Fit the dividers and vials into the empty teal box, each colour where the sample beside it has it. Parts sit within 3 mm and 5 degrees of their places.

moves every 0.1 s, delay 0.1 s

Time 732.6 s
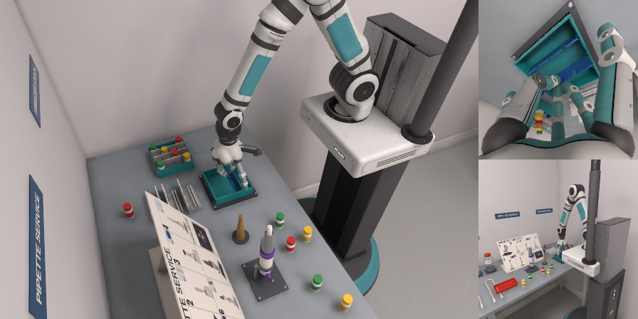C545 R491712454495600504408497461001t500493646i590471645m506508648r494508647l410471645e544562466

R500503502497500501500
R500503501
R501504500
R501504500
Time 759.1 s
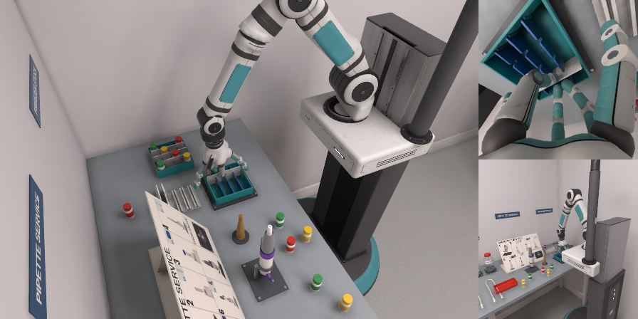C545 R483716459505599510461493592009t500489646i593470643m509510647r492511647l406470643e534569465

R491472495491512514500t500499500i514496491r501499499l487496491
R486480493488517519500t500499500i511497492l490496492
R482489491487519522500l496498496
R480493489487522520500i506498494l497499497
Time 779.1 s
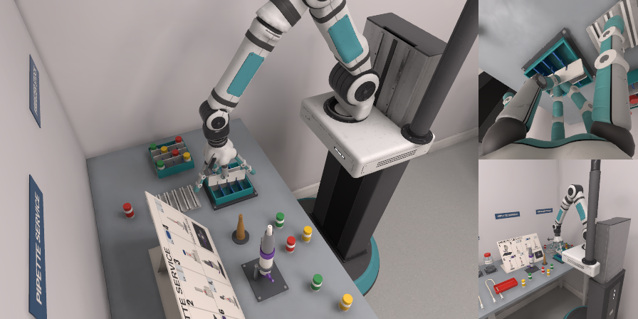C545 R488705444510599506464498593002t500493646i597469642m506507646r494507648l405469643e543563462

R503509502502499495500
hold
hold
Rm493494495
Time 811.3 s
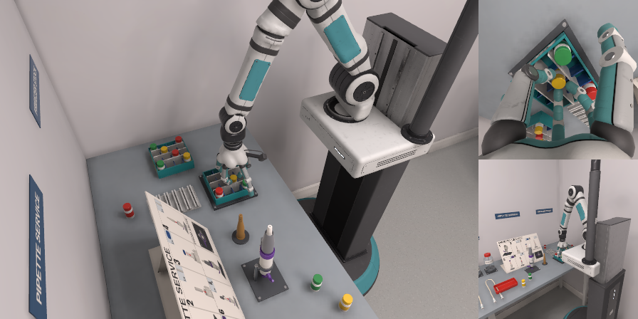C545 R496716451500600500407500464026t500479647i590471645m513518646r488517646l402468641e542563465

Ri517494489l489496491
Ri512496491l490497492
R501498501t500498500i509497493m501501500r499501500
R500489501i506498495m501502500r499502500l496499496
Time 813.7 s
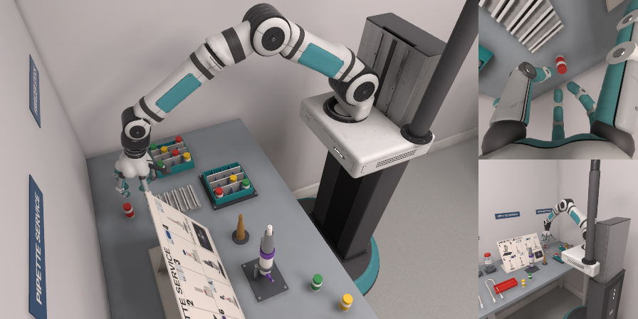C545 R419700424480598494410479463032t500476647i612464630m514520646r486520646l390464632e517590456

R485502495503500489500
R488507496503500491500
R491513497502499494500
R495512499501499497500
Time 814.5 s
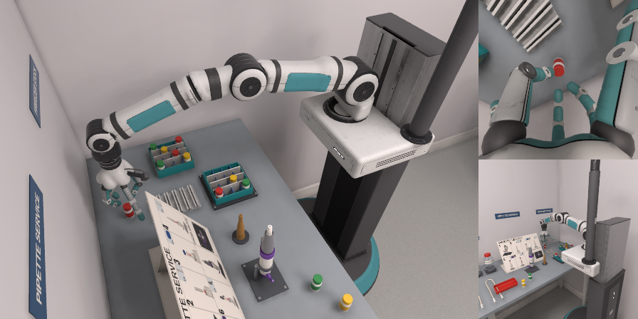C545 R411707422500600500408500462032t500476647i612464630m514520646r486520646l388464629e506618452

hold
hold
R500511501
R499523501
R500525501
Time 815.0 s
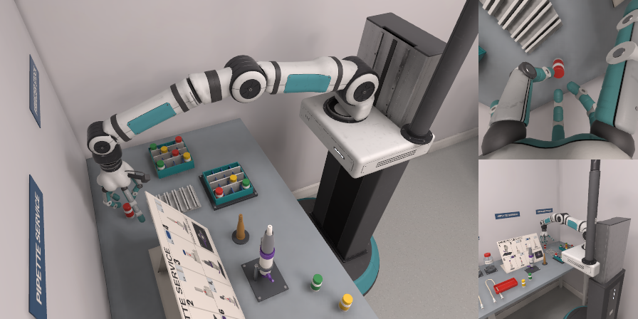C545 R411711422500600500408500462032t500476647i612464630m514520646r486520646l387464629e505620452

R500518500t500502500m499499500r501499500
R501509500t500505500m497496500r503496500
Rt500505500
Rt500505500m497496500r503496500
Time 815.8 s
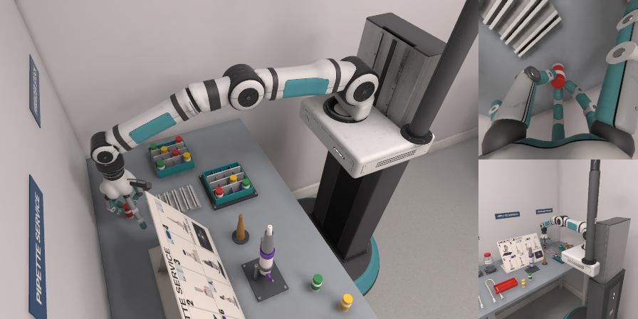C545 R411717422500600500408500462021t500481647i612464630m511515647r489515647l388464629e504626452

Rt500511494i494502505m496495495r504494495l506502505
Rt500509495i492502506m496494496l506502505
Ri494502505l506502505
Ri494502505l506502505
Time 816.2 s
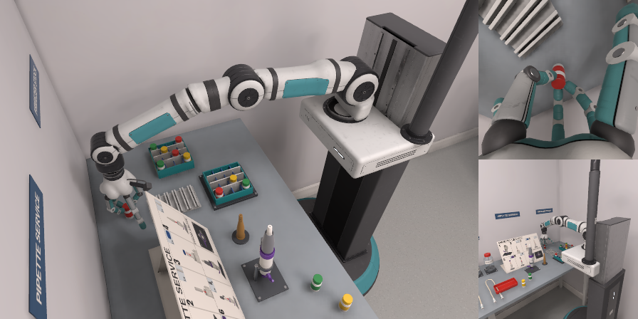C545 R411717422500600500408500462020t500482646i605466636m511515646r489515646l394466635e504626452

R501496502i494502504l506502504
R503487502500500502500i494502504l506502504
R506478503499500504500i495502503l507502504
R510479505497500507500i494502504l507502504
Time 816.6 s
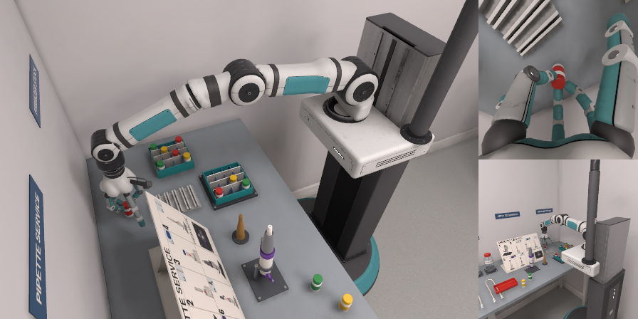C545 R411713422497600499408497462020t500482646i599468640m511515646r489515646l401468640e506617452

R513486507497500509500i494502503l507502504
R514490507497500510500
R514490507497500510500i497501501r504495497l505502503
R514490507496500510500i496501502
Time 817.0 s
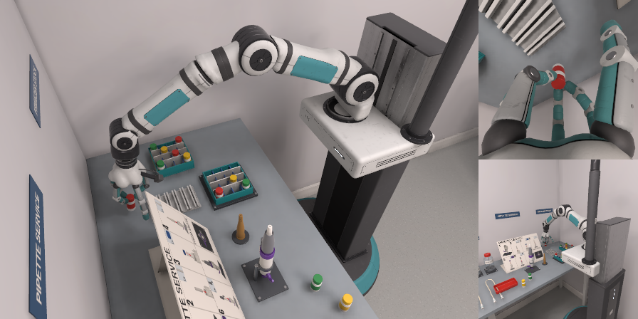C545 R416708424484599495409483462020t500482646i593470643m511515646r489515646l408470643e511601454

R516489508496500511500
R521488511495500514500
R526488513495500516500
R529487514495501517500
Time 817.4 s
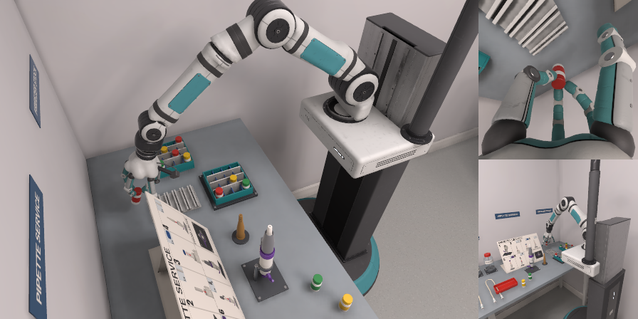C545 R425703428461591488416460464020t500482646i589471645m511515646r489515646l411471645e524580459

R535486517495501517500
R541484520495500516500
R547486523496500512500
R551490526499500507500
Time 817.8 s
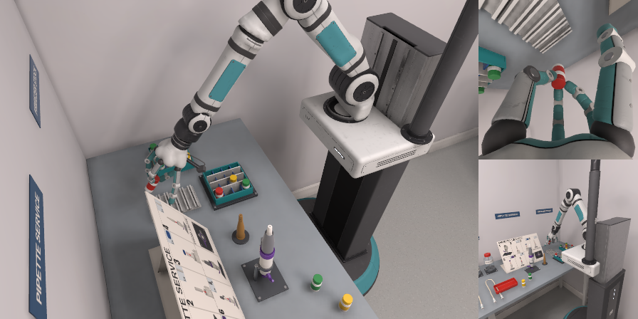C545 R439696435442580483427440468020t500482646i589471645m511515646r489515646l411471645e535569462

R553494527502500499500
R554497527504501490500
R551499526507501481500
R547500524508500473500
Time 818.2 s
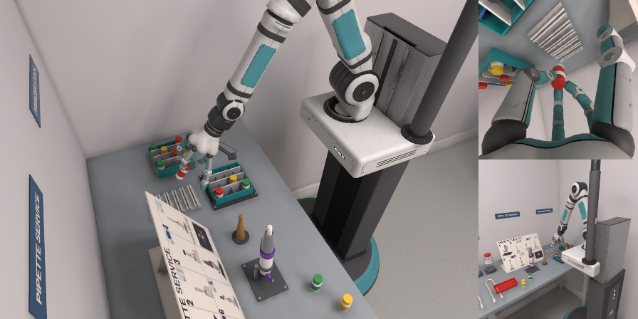C545 R466694447451586488421450466020t500482646i589471645m511515646r489515646l411471645e553557469

R541501521509500470500
R534503517508500470500
R526506514507500474500
R518511510505500481500
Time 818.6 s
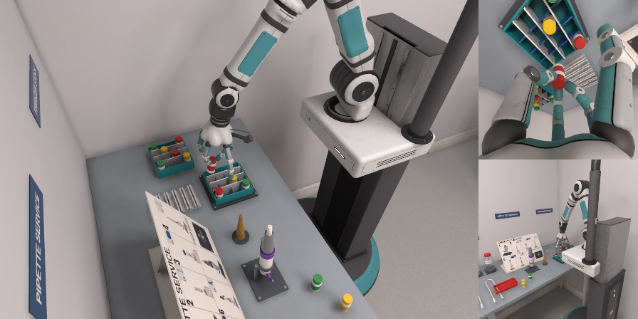C545 R481696454486599496408486463020t500482646i589471645m511515646r489515646l411471645e555556470

R510512506503500489500
R504509503
R501505501
hold
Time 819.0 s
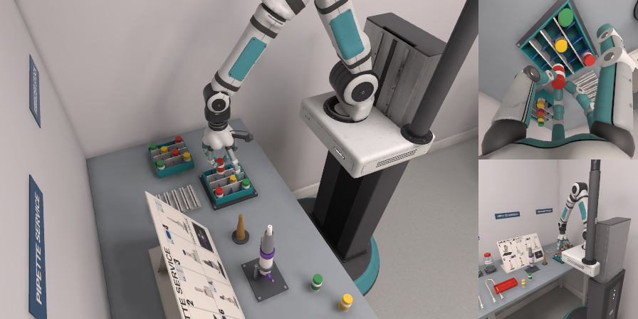C545 R485701456500600500407500462020t500482646i589471645m511515646r489515646l411471645e548559469

hold
R500500501
hold
hold
hold
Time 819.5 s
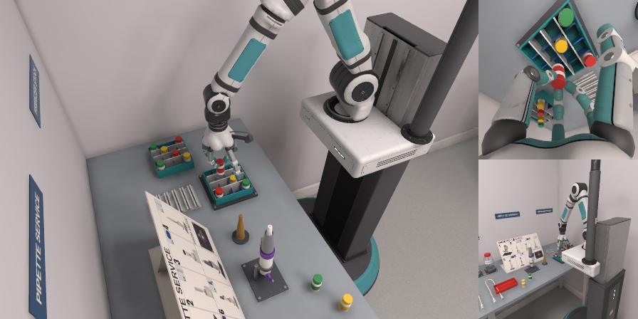C545 R485701456500600500407500462020t500482646i589471645m511515646r489515646l411471645e548559469

R501504500
R502510500
R501512501
R501511501
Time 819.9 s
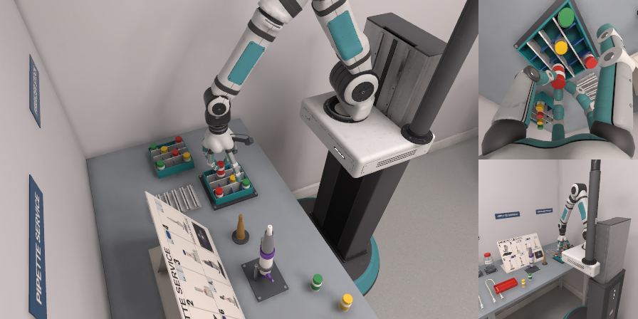C545 R486704456500600500407500462020t500482646i589471645m511515646r489515646l411471645e546560469

R501510501
R501510501
R501513501
R500516501
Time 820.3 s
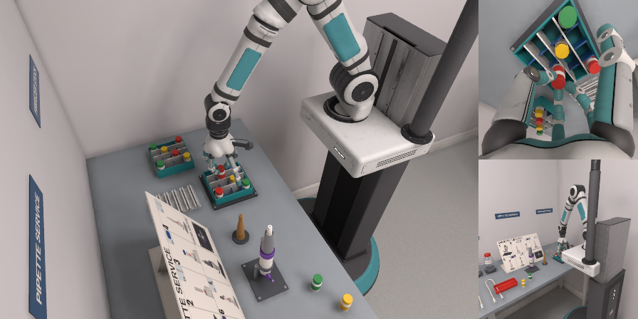C545 R486709456500600500407500462020t500482646i589471645m511515646r489515646l411471645e543562468

R500517501
R500514501
R501508501
hold
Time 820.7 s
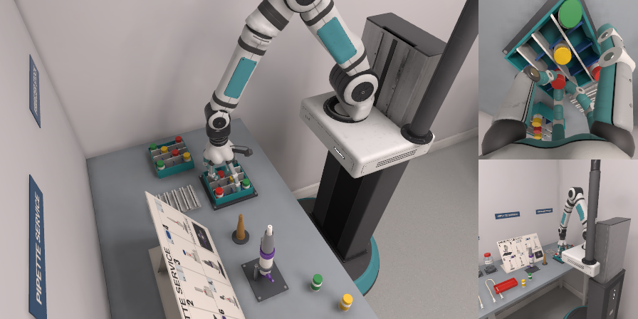C545 R485716456500600500407500462020t500482646i589471645m511515646r489515646l411471645e537566467

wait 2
Rt500506497m497496498r503496498
Rt500502499m499499499r501499499
Rt500499500m500501500r500501500
hold
Rt500499500m501500500r499500500
Rm501501500r499501500
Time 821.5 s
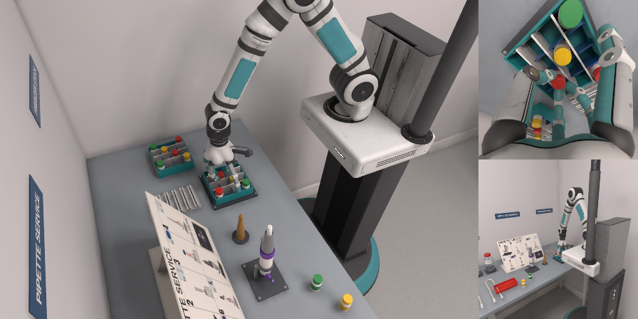C545 R485717456500600500407500462023t500481647i589471645m511516646r489516646l411471645e537567467

Rt500498500
hold
Ri503499499l497499499
Ri504499498l496499498
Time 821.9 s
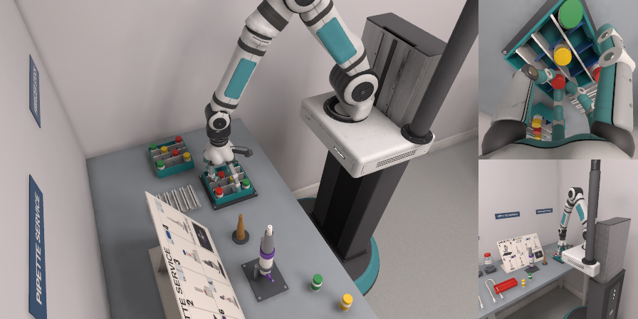C545 R485717456500600500407500462026t500479647i589471645m512517646r488517646l410471645e537566467

R501497500t500499500r499501500
R502486500t500498500m501502500r498502500
R505476499500499500500t500498500i510497494r498502500l490497494
R522473491500496500500t500498500i513496492m502502500l487495492
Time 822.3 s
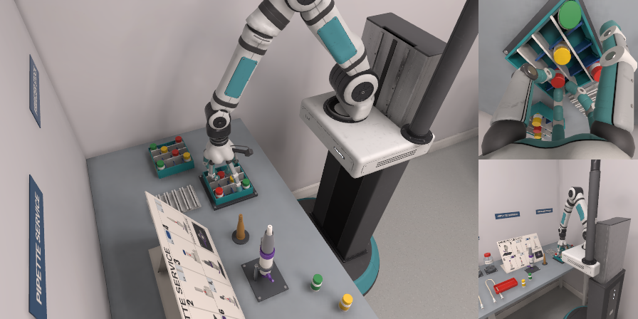C545 R486714455500600500407500462028t500478647i593470644m513517646r487518646l407470643e539565467

R540475482500492500500i513496491r499501500l486495490
R550481476500489500500i511496491l490496492
R553486473500488500500i508497493l496499496
R553490469500487499500l493498494
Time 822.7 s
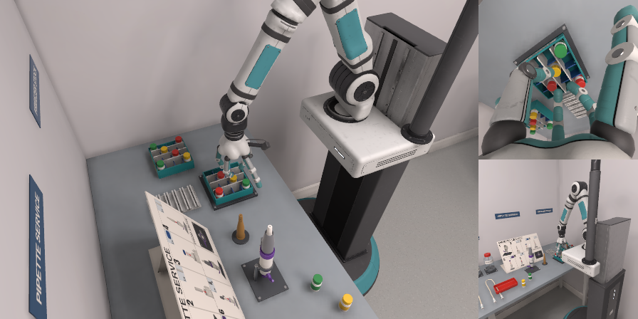C545 R503703446499600500413500450032t500476647i608465633m514519646r486519646l392465634e559555466

R551492466500487499500l496499496
R548494462499487499500i502500499
R545496458499486499500i501500499l496499496
R542497455499486499500l496499496
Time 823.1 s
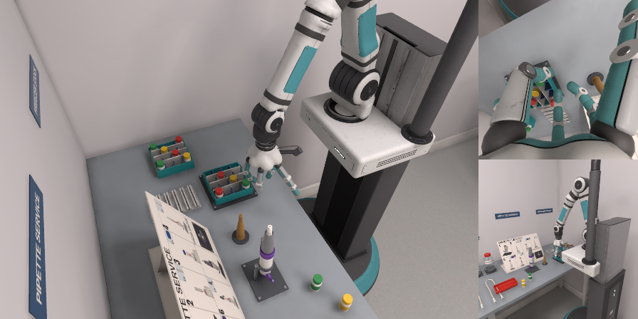C545 R525700430499600501425500434032t500476647i613464629m514519646r486519646l391465633e570552463

R539498452499486499500l496499496
R536499450499486499500l496498496
R534500448499486499500
R530500445499486499500
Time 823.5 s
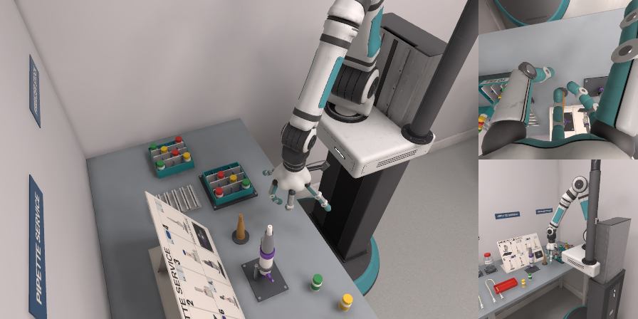C545 R539699411499600501439500421032t500476647i612464629m515519646r486519646l390465632e573553457

R526500443499486499500
R521500442499487499500
R517500441499487499500
R513502441499488500500
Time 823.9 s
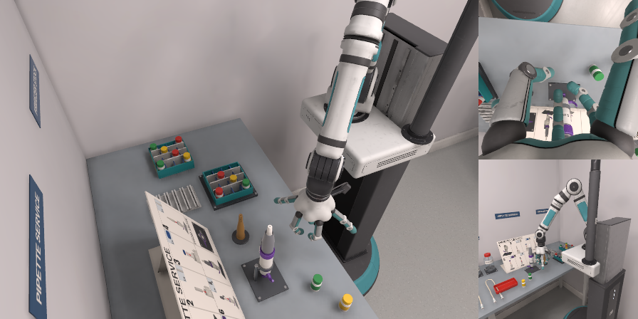C545 R551700385500600501456500410032t500476647i612464629m515519646r486519646l389464630e574557444

R510505446499489500500
R507511463499492499500
R504516480499496499500
R501513493
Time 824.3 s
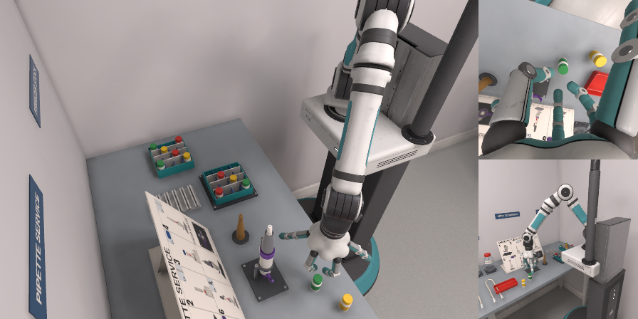C545 R555702362500600501472501404032t500476647i612464629m515519646r486519646l389464630e574565429

R500508499
R500503501
hold
hold
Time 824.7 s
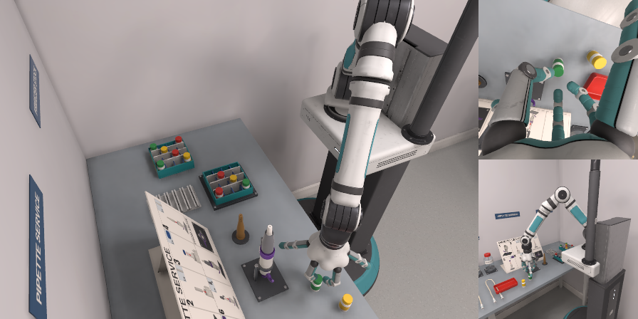C545 R555707360500600500473500404032t500476647i612464629m515519646r486519646l389464630e573568426

hold
R500500501
hold
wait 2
R500510501
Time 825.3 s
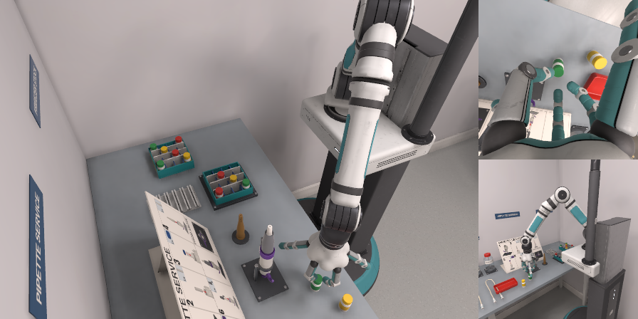C545 R555707360500600500472500404032t500476647i612464629m515519646r486519646l389464630e573568426

R500521501
R499523500
R500518501t500502500m499499500r501499500l499500499
R500510502t500505500m497497500r503497500
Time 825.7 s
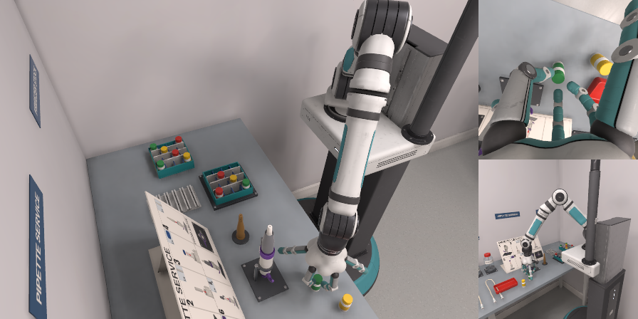C545 R555715360500600500472500404032t500476647i612464629m515519646r486519646l389464630e572572421

hold
Rt500505500m497496500r503496500
Rt500505500m497496500r503496500
Rt500503500m497496500r503496500
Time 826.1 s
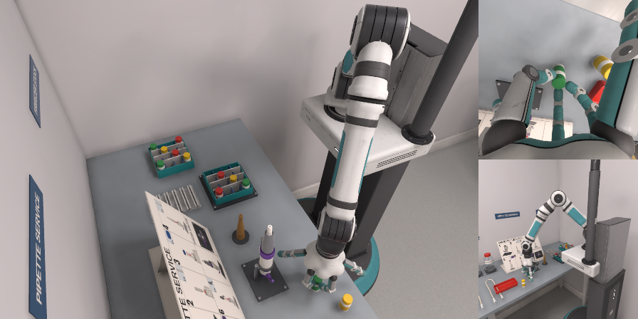C545 R555717360500600500472500404024t500481647i612464629m512517647r488516646l390464632e571573420

Rt500502499m499498499r501499499
Rt500506496i497501503m497496497r502497497l499500499
Rt500509495i495501505m496494496r504494496l503501502
Rt500509495i494502505m496494496r504494496l506502505
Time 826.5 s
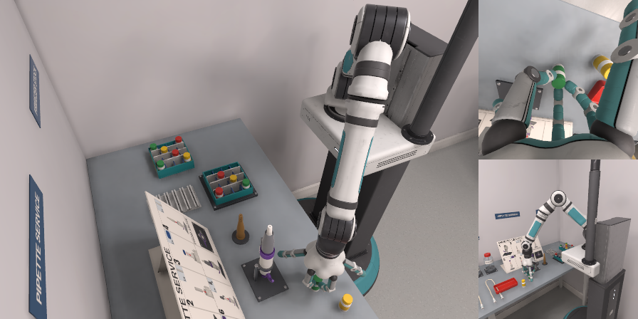C545 R555717360500600500472500404021t500482647i611464630m511516647r489515646l390464632e571573420

Ri494502505l506502505
Ri494502505m496494496l504501503
R500496501i494502505
R501486501i494502504l502501501
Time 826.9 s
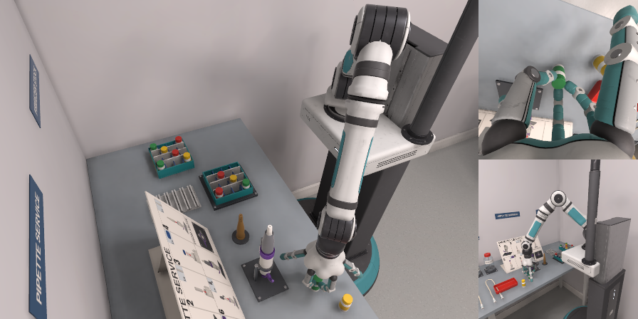C545 R555717360500600500472500404020t500483646i604466636m511515646r489515646l399467639e571573420

R501474501
R500459502i497501502l503501502
R499447504i495502503l505501503
R495443511498502501500
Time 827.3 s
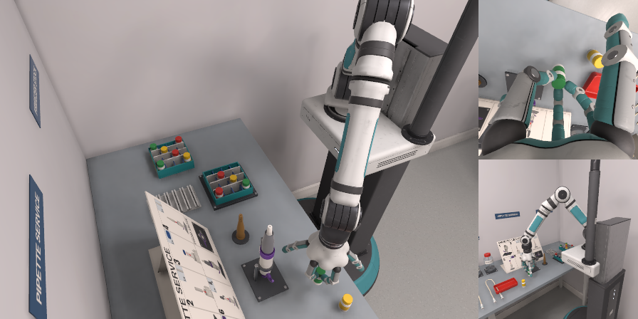C545 R555704360500600500472500404020t500483646i599468640m511515646r489515646l401468641e573568426

R489445521496505502500
R484452532495507502500i497501502l502501501
R479460541494508502500
R476468546494510502500
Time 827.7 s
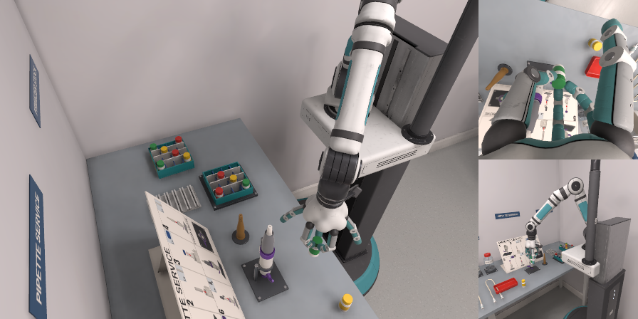C545 R548679374497600491463491407020t500483646i594470644m511515646r489515646l406469643e579553454

R475473548496511502500i499500500l502501501
R474478550498512502500
R472483552499512501500
R471488553500512501500i498500501l502501501
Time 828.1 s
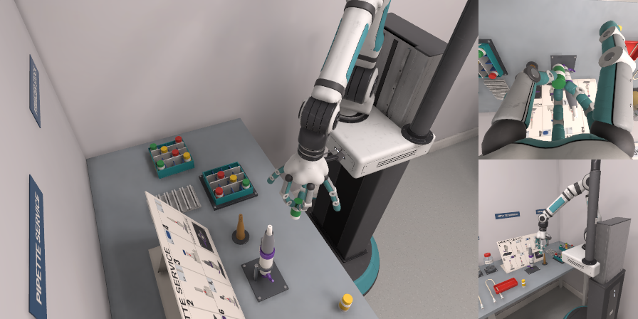C545 R536669396493599487448485416020t500483646i592470644m511515646r489515646l407470644e586549475

R471492553501512501500
R471496553502512501500
R470499554502512501500
R469502554502513501500
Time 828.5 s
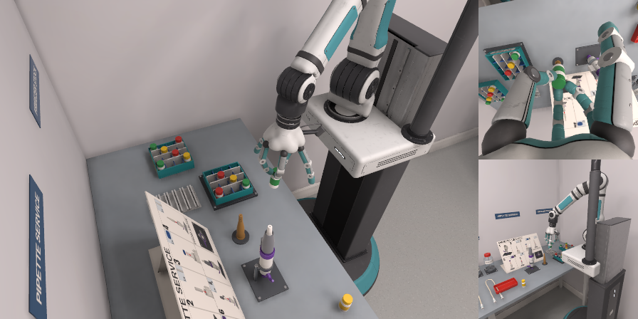C545 R524667419490599489434485427020t500483646i590470645m511515646r489515646l409471645e594550483

R470504554502513501500
R470508554502512501500
R470510554503512500500
R470514552504512498500
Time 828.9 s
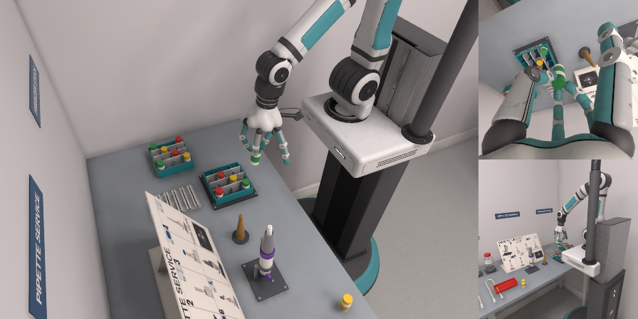C545 R513669440488599493422486439020t500483646i590470645m511515646r489515646l409471645e596550482

R470519551504512496500
R471526548503512494500
R474533544503510493500
R481542533503507494500
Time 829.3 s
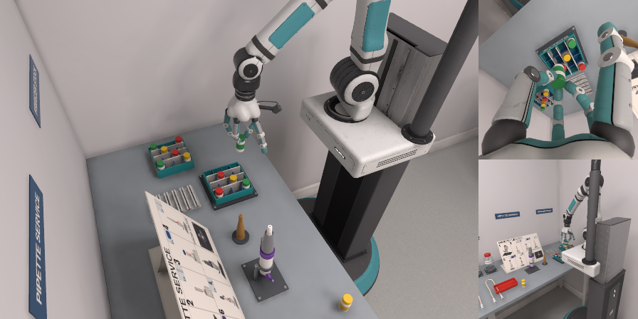C545 R501681464497600498411496454020t500483646i590470645m511515646r489515646l409471645e577550476

R488547521502505497500
R494541510501502499500
R498530503
R500518501
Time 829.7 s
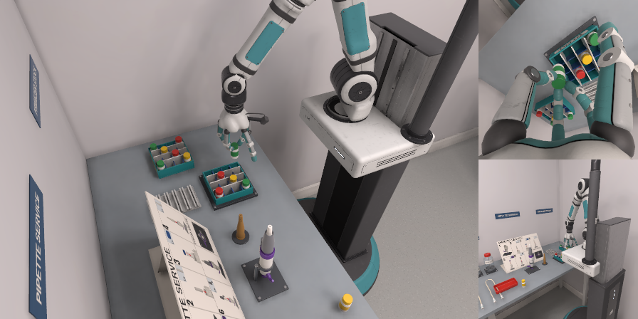C545 R498697470500600500409500458020t500483646i590470645m511515646r489515646l409471645e561553476

R501509501
hold
R501501500
hold
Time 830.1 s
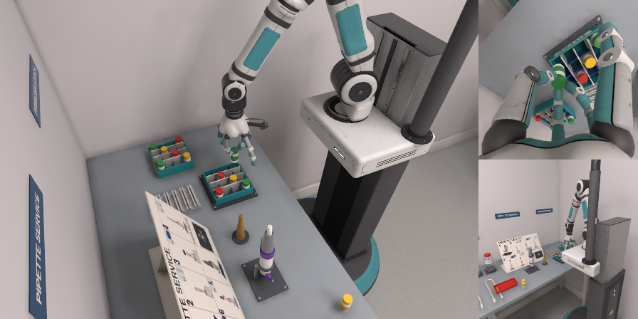C545 R498701470500600500409500458020t500483646i590470645m511515646r489515646l409471645e557555475

hold
hold
R501505501
R502510501
R502512500
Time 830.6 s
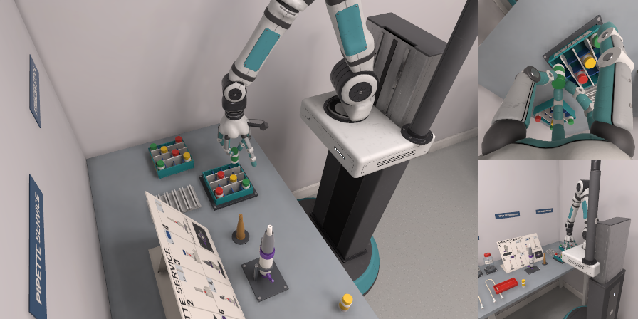C545 R498702470500600500409500458020t500483646i590470645m511515646r489515646l409471645e555555475

R501511500
R500511501r505495497l502500500
R500511501
R501513501
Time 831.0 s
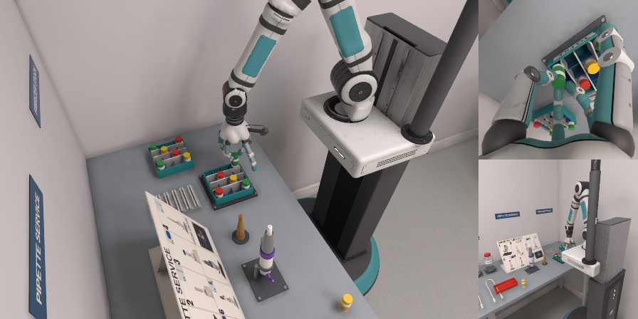C545 R498708470500600500409500458020t500483646i590470645m511515646r490515646l410471645e549558474

R501516501
R500517501
R500514500
R501508500
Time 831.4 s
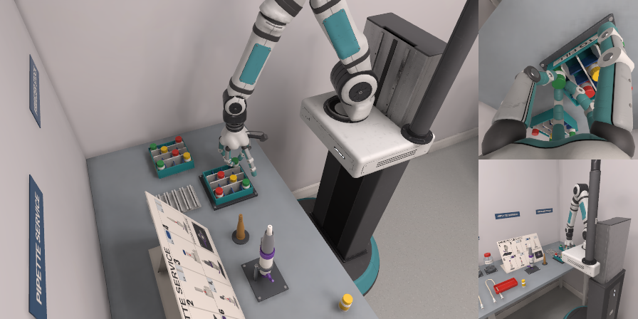C545 R498714470500600500409500458020t500483646i590470645m511515646r490515646l411471645e544561474

hold
hold
hold
Rt500506497m497495498r503496498
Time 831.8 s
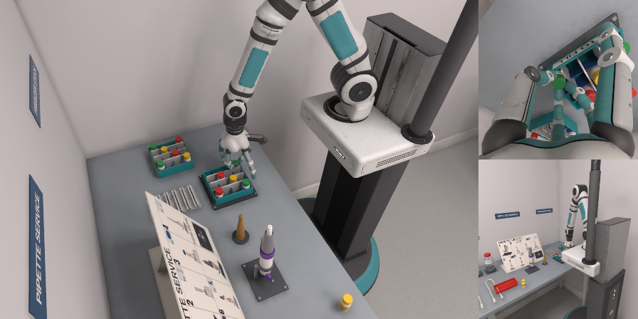C545 R498717470500600500409500458020t500483646i590470645m511515646r490515646l411471645e542562474

Rt500502499m499498499r501499499
Rt500499500m500501500r500501500
Rm500501500
Rt500499500m501501500r499501500
Rm501501500
Rt500498500i501500499m501502500r499502500l498500499
Rm501502500r499501500
